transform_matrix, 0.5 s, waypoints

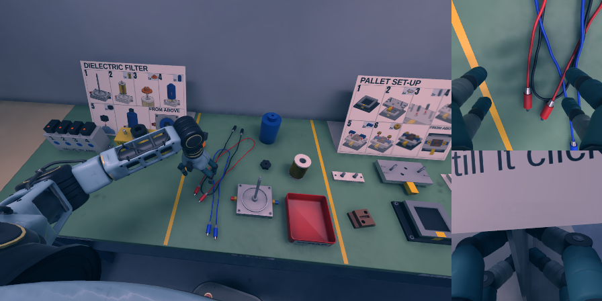R 104 -748 308, 7 -100 -2, -85 -5 -52, 0, tips 18 -9 130, 19 4 130, -19 7 131, -19 -5 131. L 460 211 61, 7 -1 -100, -6 -100 0, 79, tips 19 47 131, 19 -48 131, -19 -48 131, -19 48 131. Base. Camera 124 19 664, 59 17 -79, 28 -96 0
right matrix: -0.517 -0.853 0.068 0.104 -0.051 -0.049 -0.998 -0.748 0.854 -0.520 -0.018 0.308; gripper: 0.000; thumb: 0.018 -0.009 0.130; index: 0.019 0.004 0.130; middle: -0.019 0.007 0.131; ring: -0.019 -0.005 0.131
left matrix: 0.996 -0.058 0.074 0.460 -0.058 -0.998 -0.006 0.211 0.074 0.001 -0.997 0.061; gripper: 0.079; thumb: 0.019 0.047 0.131; index: 0.019 -0.048 0.131; middle: -0.019 -0.048 0.131; ring: -0.019 0.048 0.131
base: 0.000 0.000 0.000

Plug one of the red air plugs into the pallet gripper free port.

right matrix: -0.527 -0.847 0.068 0.103 -0.041 -0.054 -0.998 -0.747 0.849 -0.529 -0.006 0.310; thumb: 0.019 0.014 0.117; index: 0.018 -0.020 0.114; middle: -0.020 -0.028 0.102; ring: -0.020 0.021 0.114
left matrix: 0.995 -0.049 0.082 0.455 -0.049 -0.999 0.000 0.211 0.082 -0.004 -0.997 0.011; gripper: 0.036; thumb: 0.019 0.026 0.111; index: 0.019 -0.025 0.110; middle: -0.019 -0.025 0.110; ring: -0.019 0.025 0.110
